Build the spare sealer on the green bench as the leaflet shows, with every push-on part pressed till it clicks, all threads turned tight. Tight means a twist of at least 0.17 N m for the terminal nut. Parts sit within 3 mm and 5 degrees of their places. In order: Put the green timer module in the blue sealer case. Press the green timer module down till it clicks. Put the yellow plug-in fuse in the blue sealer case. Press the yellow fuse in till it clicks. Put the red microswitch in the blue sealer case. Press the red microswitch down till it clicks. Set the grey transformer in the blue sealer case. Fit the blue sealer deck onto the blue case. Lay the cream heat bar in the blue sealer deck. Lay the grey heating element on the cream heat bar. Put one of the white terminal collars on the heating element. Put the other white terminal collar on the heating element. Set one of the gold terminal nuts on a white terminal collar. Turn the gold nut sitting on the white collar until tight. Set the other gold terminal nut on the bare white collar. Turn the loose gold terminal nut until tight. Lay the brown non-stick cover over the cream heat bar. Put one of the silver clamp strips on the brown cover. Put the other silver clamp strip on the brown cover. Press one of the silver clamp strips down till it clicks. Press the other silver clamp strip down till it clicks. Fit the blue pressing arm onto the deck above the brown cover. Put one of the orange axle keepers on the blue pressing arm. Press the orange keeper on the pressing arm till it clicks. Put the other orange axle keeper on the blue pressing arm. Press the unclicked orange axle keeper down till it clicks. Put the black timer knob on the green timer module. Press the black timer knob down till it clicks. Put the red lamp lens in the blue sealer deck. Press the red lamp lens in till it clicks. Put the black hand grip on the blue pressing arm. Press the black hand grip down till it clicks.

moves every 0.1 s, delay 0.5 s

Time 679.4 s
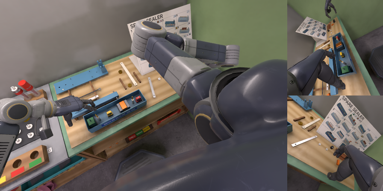C560 R555637361500600500450500587062t515508624i524585625m507585625r490540566l478538559e500566334 L429636305500600499429500429096t516509624i524396625m506396625r490460566l478461560e388606216 E470560

L481506552501472501500e510491540
L482512549501473501500e514492539
L483518546501475501500e518493538
L485523542501477501500e521493536
L486525538501479501500e523492535
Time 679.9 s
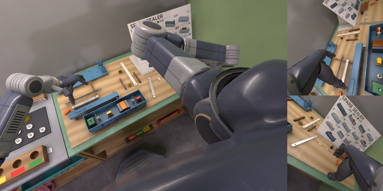C560 R555637360500600500450500587062t515508624i524585625m507585625r490540566l478538559e500566334 L418635335501600499477499403096t516509624i524397625m506397625r490460566l478461560e388602235 E470560

L486527535501480501500
L487528533501482501500
L489525528501485501500
L492518520501488501500
L495509510
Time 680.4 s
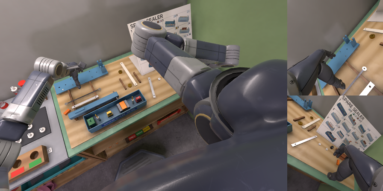C560 R555637360500600500450500587062t515508624i524585625m507585625r490540566l478538559e500566333 L410645360501600499523499403096t516509624i524397625m506397625r490460566l478461560e396597256 E470560

L498502501501498501500
hold
hold
hold
hold
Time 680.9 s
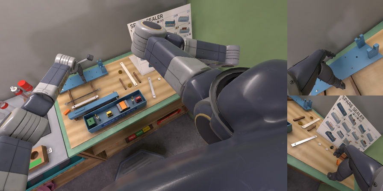C560 R555637360500600500450500587062t515508624i524585625m507585625r490540566l478538559e500566333 L404658376501600499549499413096t516509624i524397625m506397625r490460566l478461560e413591274 E470560

hold
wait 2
L500506498
L501513499
L502514499
L500509498
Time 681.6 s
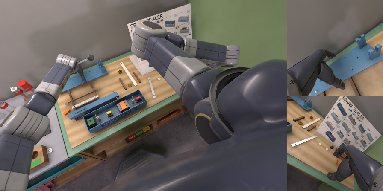C560 R555637360500600500450500587062t515508624i524585625m507585625r490540566l478538559e500566333 L404658376500600500550500413096t516509624i524397625m506397625r490460566l478461560e414591275 E470560

L500504498
hold
L500498498
hold
Lt499494500i500503500m500505500
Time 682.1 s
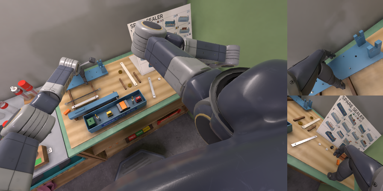C560 R555637360500600500450500587062t515508624i524585625m507585625r490540566l478538559e500566333 L404663376500600500550500413096t516509624i524397625m506397625r490460566l478461560e417591276 E470560

Li500504500
Lt499494500i500504500m500505500
Lt500495500i500505500m500505500
Lt500494500i500505500m500505500
Lt500494500i500505500m500505500
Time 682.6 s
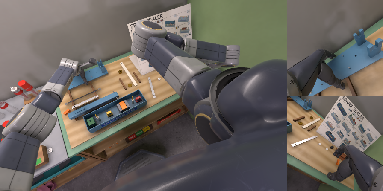C560 R555637360500600500450500587062t515508624i524585625m507585625r490540566l478538559e500566333 L404664376500600500550500413096t516509624i524397625m506397625r490460566l478461560e418591277 E470560

Lt500498500i501500500m500501500
Lt500487501i500505501m500506500r500500499l501499498
Lt501475500i499511501m500511500r500500497
Lt502467498i499515501m500516499l501500497
L500497498i499515501r500500497l501500497
L500489498t502468498i499516501m500517499r500500497
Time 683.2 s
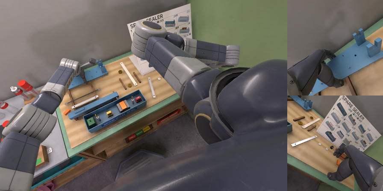C560 R555637360500600500450500587062t515508624i524585625m507585625r490540566l478538559e500566333 L404664376500600500550500413082t515501624i524404625m506404625r490460566l478461560e418591277 E470560

L502479497l501500498
L509473489r500500497l500500498
L518469481e474505482
L526469473r500499497l500500498
L533471468
L537476465r500499498l500499498
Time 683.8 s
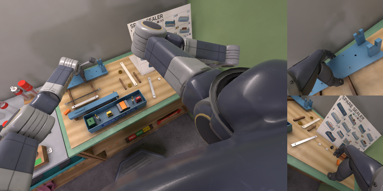C560 R555637360500600500450500587062t515508624i524585625m507585625r490540566l478538559e500566333 L404661376500600500550500413078t515498624i524405625m507405625r490460561l479461556e417591276 E470560

L538482464
L539488463e497510488
L540492462r500499499l500499499e500510490
L540495462e504511492
L540498462e507512493
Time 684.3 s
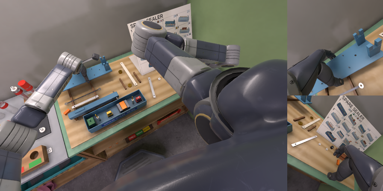C560 R555637360500600500450500587062t515508624i524585625m507585625r490540566l478538559e501566333 L417645364500600501550501413078t515498624i524405626m507405625r490459558l479461553e405595266 E470560

L541500462r500499499l500499499e509512495
L541501463e511512497
L538502464e512511499
L536503466e513510500
L531504471e513508500
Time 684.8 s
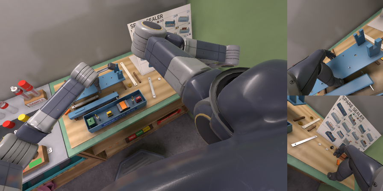C560 R555637360500600500450500587062t515508624i524585625m507585625r490540566l478538559e500566333 L438640344500600501550501413078t515498624i524405626m507405625r490458557l478459551e404602259 E470560

L524504477e511506500
L513502486
L504500495
hold
hold
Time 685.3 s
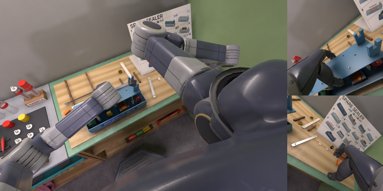C560 R555637360500600500450500587062t515508624i524585625m507585625r490540566l478538559e500566333 L459641326500600501550501413078t515498625i524405626m507405625r490458556l478458551e409608257 E470560

hold
hold
L501502498
L501505498500500499500
L501509498
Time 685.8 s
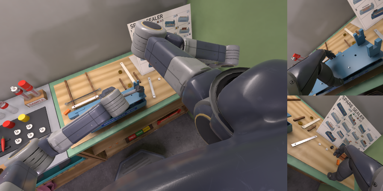C560 R555637360500600500450500587062t515508624i524585625m507585625r490540566l478538559e500566333 L464643321500600500550500413078t515498624i524405626m507405625r490458556l478458551e412610257 E470560

L500512499
L500513498
L499513499
L499513499
L500512498
L500507498
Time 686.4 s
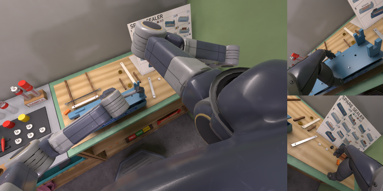C560 R555637360500600500450500587062t515508624i524585625m507585625r490540566l478538559e500566333 L464645321501600500550500413078t515498625i524405626m507405625r490458556l478458551e413611256 E470560

hold
hold
hold
Re495519494
Re493540487
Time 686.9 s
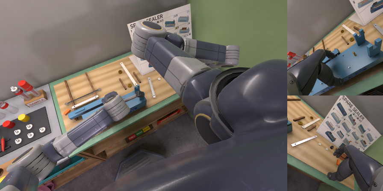C560 R555637360500600500450500587062t515508624i524585625m507585625r490540566l478538559e500566333 L464653321501600500550500413078t515498625i524405626m507405625r490458556l478458551e413614253 E470560

Re494547483
Re498545481
Re502544480
Re506542479
Re509540478
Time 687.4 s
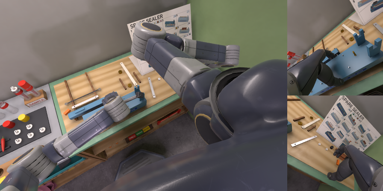C560 R555637361500600500450500587062t515508624i524585625m507585625r490540566l478538559e499569333 L464653321501600500550500413078t515498625i524405626m507405625r490458556l478458551e413614252 E470560

Re512538477
Re515536477
Re518533477
R500499499e520530477
Re522528477
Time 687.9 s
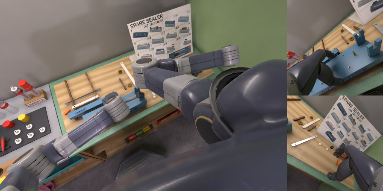C560 R555637360500600500450500587062t515508624i524585625m507585625r490540566l478538559e499593322 L464653321501600500550500413078t515498625i524405626m507405625r490458556l478458551e413614252 E470560

Re523525477
Re524522478
Re524518479
Re524516481
Re523513482
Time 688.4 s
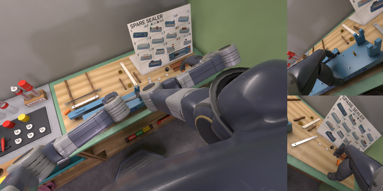C560 R555637361500600500450500587062t515508624i524585625m507585625r490540566l478538559e508612310 L464653321501600500550500413078t515498625i524405626m507405625r490458556l478458551e413614252 E470560

Re522511483
Re521508485
Re520507487
Re515505490
R499500498
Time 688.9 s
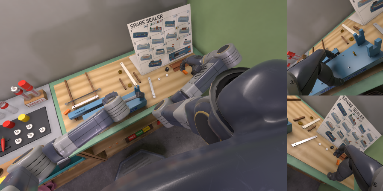C560 R555637361500600500450500587062t515508624i524585625m507585625r490540566l478538559e521624298 L464653321501600500550500413078t515498625i524405626m507405625r490458556l478458551e413614252 E470560

R499499499
hold
hold
hold
Rt500499500i499502501m499498500
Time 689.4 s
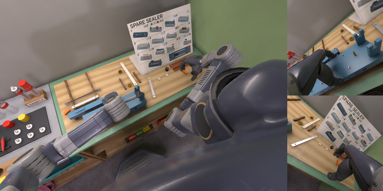C560 R555637361500600500450500587062t515508624i524585625m507585625r490540566l478538559e532628290 L464653321501600500550500413078t515498625i524405626m507405625r490458556l478458551e413614252 E470560

Rt500494500i497508501m499485494
Rt500487500i494514500m498467478
Rt500483499i493516498m500463460
Rt500485498i494512497m501475458
hold
Ri499503499m500498488
Rm500499496
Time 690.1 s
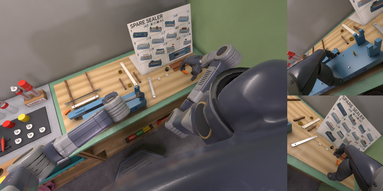C560 R555637361500600500450500587063t515507624i523588626m506581624r490540566l478538559e532628290 L464653321501600500550500413078t515498625i524405626m507405625r490458556l478458551e413614252 E470560

hold
hold
Rm500500499
hold
Rt500506502i500494502 L500500499t501473498i499514501m499514499r500499500
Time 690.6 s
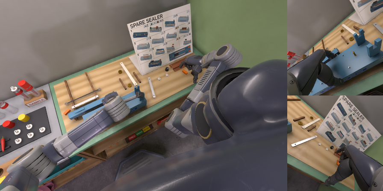C560 R555637361500600500450500587071t515488623i515605623m506544577r490540566l478538559e532628290 L464653321501600500550500413078t515498625i524405626m507405625r490458556l478458551e413614252 E470560

R495490500500503500500t500516501i499483500 Lt500489501i500506501m500506500
R487479502500507500500t500517499i499482497 L500499499t500501500i500499500m500499500r500501500
R472481507500514500500i500487494 L499499499t500502500i500498500m500498500r500501500
R456491512500523500500t500508492i501488483 L499498499t500502500i500497500m500497500
R447498514500528500500t501510485i502489486 L499490499t500503500i500496500m500496500e498495506
R445499514501529500500t501510486i501490490 L499480498t500507500i500495500m500494500r500502502l501501503e497492509
R445499515501530500500t501511489i501490497 L495476497500502500500t500506500i500497500m500497500r500501506l500501503
R445499515500530500500t501511496i500495500 L490476494500505500500r500501505l501502506
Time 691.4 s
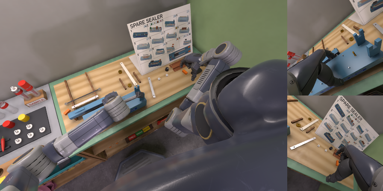C560 R552633361500600500455500589051t515501624i515590624m506544574r490540566l478538559e532628291 L464653321501600500550500413080t515500624i524405626m506405625r490457556l478458551e413614253 E470560

R446499515500530500500i501495500 L477482489500509500500l500501504
R446499515501531500500t500503499i500498499l500501500 L465491484500514500500r499499504l500500503e466498465
R445499515501531500500t500497500i500498500 L459495481500517500500l500500502e462495454
R446498515500530500500t500499500 L458495480500518500500e464491450
R448498515500529500500i500498500 L459496481500517500500r500500502e468487450
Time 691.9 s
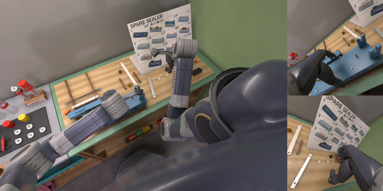C560 R525631370500600500503500600027t516516608i516574608m506544574r490540566l478538559e525629284 L463646321501600500549500413094t515508624i524398625m506398625r491460558l478459553e412612255 E470560

R451499515501528501500t500508498i501492497m500500498r500500498l501500499 L461496482500516500500l500500501e472483452
R456506514501526501500t500502499i500498499m501500500r500499500l501500500 L461495482500516500500e474478453
R461517512500522500500t501501500i500502501m500500501 L460495481500517501500r500501501e476472454
R474524507500515500500t500499501r500500501l500500501 L459495481500517501500l501501501
R490527502 L458495481500517500500
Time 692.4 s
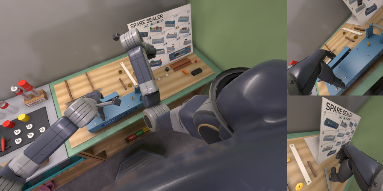C560 R496631379501600499556500583019t517522607i517569608m506543574r490540566l478539559e508620296 L446641313501600500525500403094t515508624i524399626m506399625r490459564l478460558e395609236 E470560

R500521499 L464496483500516500500
R502510498500500501500 L472497487500513500500
L483498492500508500500
L494498497
L500499499
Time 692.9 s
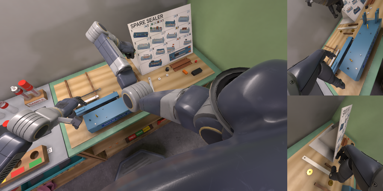C560 R473637386501600500586499551015t517525606i517568608m506543574r490540566l479539559e492602307 L424638303500600500493500400094t515508624i524399626m506399625r490460566l478460559e382596209 E470560

hold
hold
hold
R502499500
R502498500 L503500500
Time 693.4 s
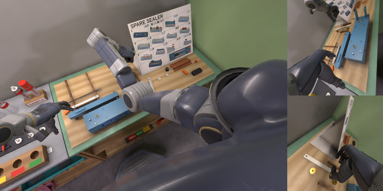C560 R472642386500600500586500550015t517526607i517568608m506543575r490540566l479539559e492603307 L410637298500600501474501403094t515508624i524399626m506399625r490460566l479461559e379586198 E470560

R502498500
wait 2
R503510499
R503520500 L501499500
R503524500500501501500
R503523500
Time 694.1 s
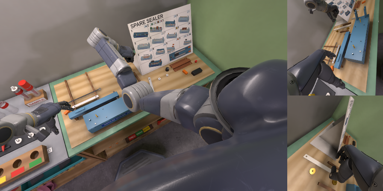C560 R473642386500600500586500550015t517526607i517568608m506543575r490540566l479539559e492603307 L410637298500600500474500403094t515508624i524399626m506399625r490460566l479461559e379586198 E470560

R503524499
R502524499
R501523499
R501523499
R501523500
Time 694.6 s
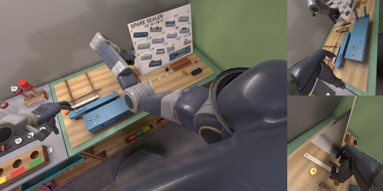C560 R473649386500600500587500550015t517526607i517568608m506543575r490540566l479539559e493605307 L410637298500600500474500403094t515508624i524399626m506399625r490460566l479461559e379586199 E470560

R501521500
R501516499
R501511499
R501505499
hold
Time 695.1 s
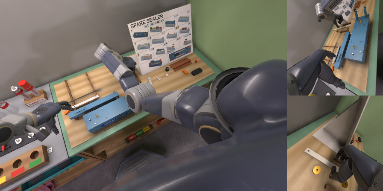C560 R474662386500600500587500549015t517526607i517568608m506543575r490540566l479539559e495605307 L410637298500600500474500403094t515508624i524399626m506399625r490460566l479461559e379586199 E470560

hold
hold
Rt501505500i500495501
hold
Ri500495500
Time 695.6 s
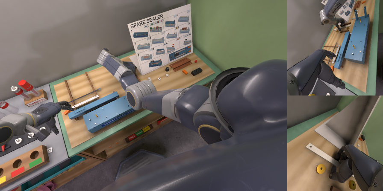C560 R473670386500600500587500549015t517526607i517568607m506543575r490540566l479539559e495604309 L410637298500600500474500403094t515508624i524399626m506399625r490460566l479461559e378586199 E470560

Ri501495500
Ri501495500
Rt500502500
Rt500503500i499500500
Rt500500499i500499499m500500499
Rt500501499i500498499m500500497r500500497l500500498
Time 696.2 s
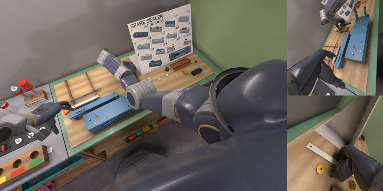C560 R473670386500600500587500549009t518530607i518564608m506543574r490540566l479539559e495604309 L410637298500600500474500403094t515508624i524399626m506399625r490460566l479461559e378586199 E470560

Rt500500499
R502496499t500501499i500497499m500500497r500500497l501500497
R501487499m500500497r500500497
R501479499t500502499i500497499m500500497l500500498
R501476498m500500497r500501498l500501498
R502476499r500501498
R501477500
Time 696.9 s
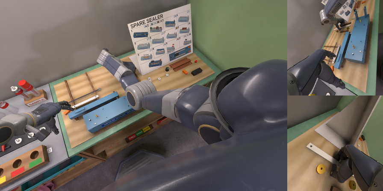C560 R473670386500600500587500550006t518531606i518561607m506543572r490540564l479539558e495604309 L410637298500600500474500403094t515508624i524399626m506399625r490460566l479461559e378586199 E470560

R501478500
R501478499
R500475495500497500500
R499470488500492500500
R498467477500485500500
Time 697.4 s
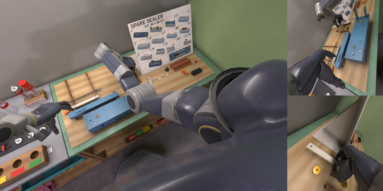C560 R474659386500600500587500550005t518532606i518561608m506543568r490541560l479540555e495606307 L410637298500600500474500403094t515508624i524399626m506399625r490460566l479461559e379586199 E470560

R496465467500478500500
R495466460500473500500
R494471456500470500500
R493478453500468500500
R493485452500467500500
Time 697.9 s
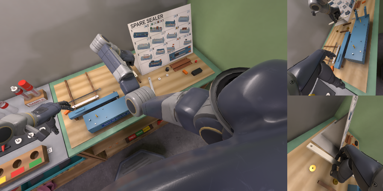C560 R473645382499600500582501557005t518532606i518561608m506543568r490541560l479540555e495608304 L410637298500600500474500403094t515508624i524399626m506399625r490460566l479461559e379586198 E470560

R493492452500467500500
R493497452500467500500
R492501452499467500500
R492507452499468500500
R493516454500469500500
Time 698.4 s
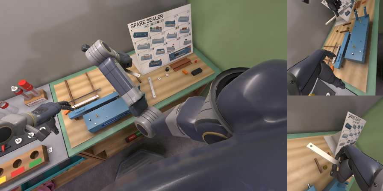C560 R469630359499600500541500591005t518532606i518561608m506543568r490541560l479540555e503621289 L410637298500600500474500403094t515508624i524399626m506399625r490460566l479461559e378586199 E470560

R495527459500472500500
R496532467499478500500
R497531478499486501500
R499524489499492501500
R501512496
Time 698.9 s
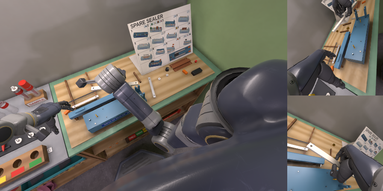C560 R464631333500600500479500598005t518532606i518561608m506543568r490541560l479540555e519629277 L410637298500600500474500403094t515508624i524399626m506399625r490460566l479461559e378586199 E470560

R501503499
hold
hold
R502500499501500499500
R503501499502501499500
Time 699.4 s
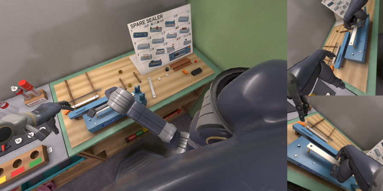C560 R462646320500600499450501587005t518532606i518561608m506543568r490541560l479540555e537632268 L410637298500600500474500403094t515508624i524399626m506399625r490460566l479461559e378586199 E470560

R503504499
R502506499
R501505499
hold
hold
hold
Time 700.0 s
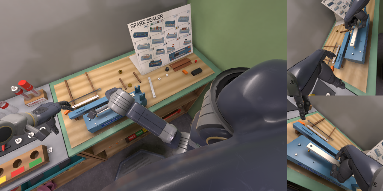C560 R462647320501600501451500587005t518532606i518561608m506543568r490541560l479540555e538632267 L410637298500600500474500403094t515508624i524399626m506399625r490460566l479461559e378586199 E470560

R501501500
R501503500t499500500i501496498
hold
hold
hold
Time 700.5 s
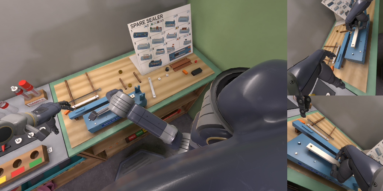C560 R462649320501600501451500587005t518532606i518561608m506543568r490541560l479540555e539631267 L410637298500600500474500403094t515508624i524399626m506399625r490460566l479461559e378586199 E470560

R501504500
R500509500500500501500
R501511500
R501510500
R501506499
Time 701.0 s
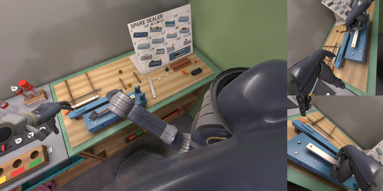C560 R462650320501600501451500587006t517531606i518561607m506543568r490541560l479540555e540631267 L410637298500600500474500403094t515508624i524399626m506399625r490460566l479461559e378586199 E470560

hold
hold
R501499500
Rt500502499i500497499
Li499499500m500506500
